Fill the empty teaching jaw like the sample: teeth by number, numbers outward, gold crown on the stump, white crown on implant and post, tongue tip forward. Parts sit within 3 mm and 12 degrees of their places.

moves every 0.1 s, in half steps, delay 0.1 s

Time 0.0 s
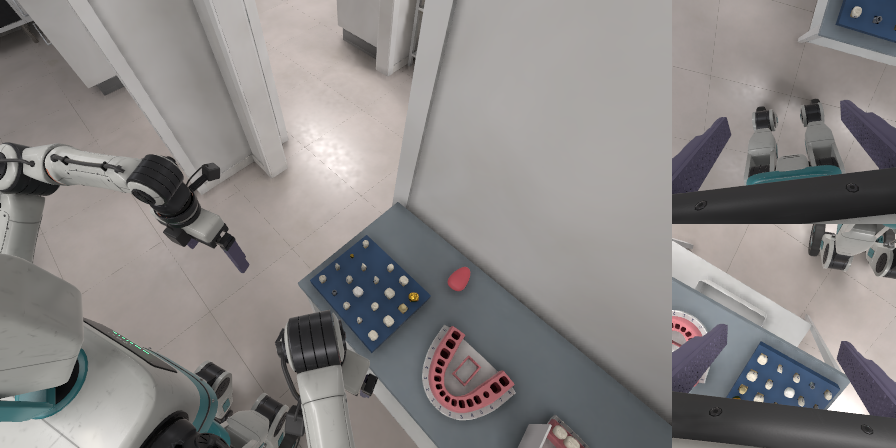C559 R487668272500600500410500544128e497614199 L424665331500600500590500456128e352610349

hold
B504500497
B516500489
B531499479
B544499470
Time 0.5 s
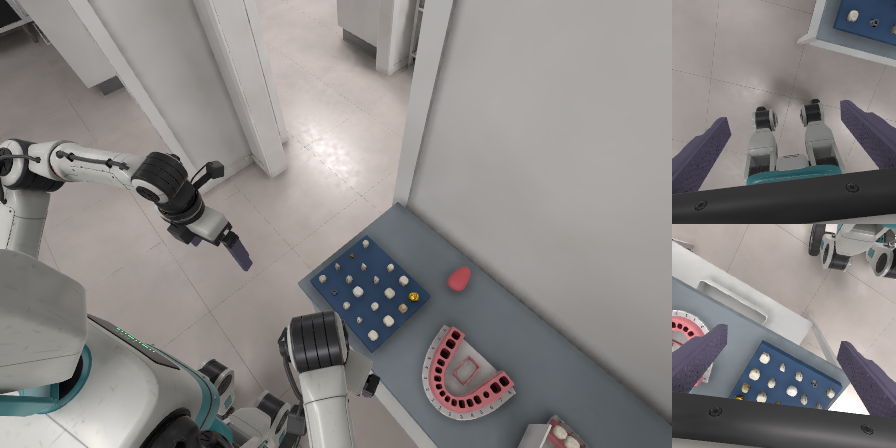C559 R489668273501600500411500546128e498614200 L428664333500600501589500454128e355610352

B553498464
R502500499 B557498461
L502500499 B556498461
B550499465
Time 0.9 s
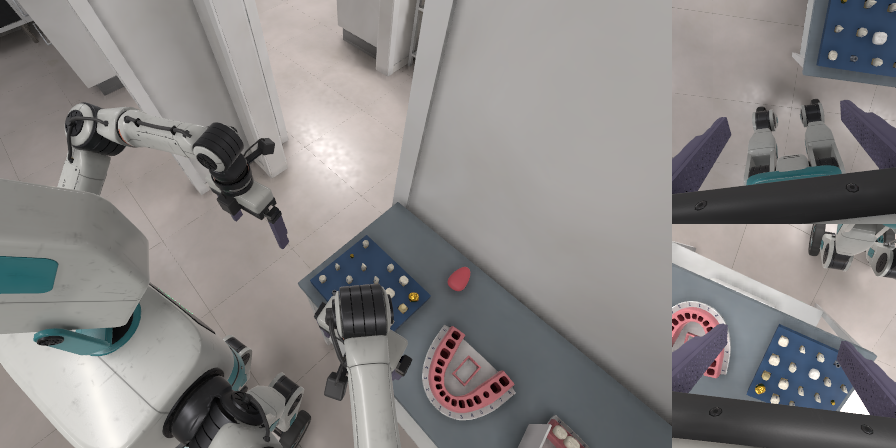C559 R503668281500600500417500556128e503615206 L449665348500600500583500445128e377610373

B539499473
B525499482
R496498498 L496498498 B511500492
hold
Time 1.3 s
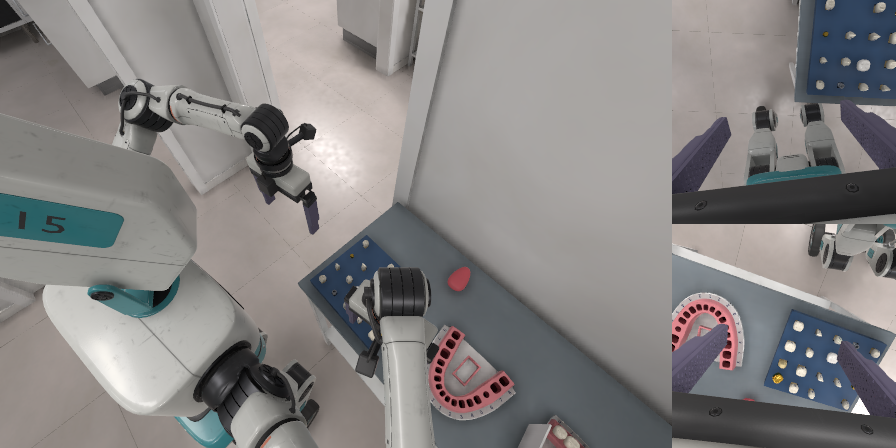C559 R513668286500600500421500562128e507615212 L464665357499600500579500439128e396610388

hold
hold
hold
R501502502
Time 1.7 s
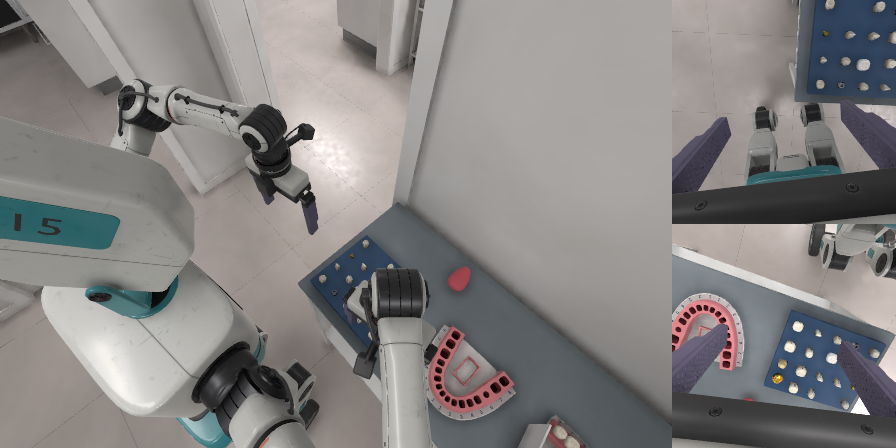C559 R512668285500600500421500562128e507614212 L463665356500600500579500439128e396610389

hold
hold
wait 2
R502502499501502502500
R503502498504506502500
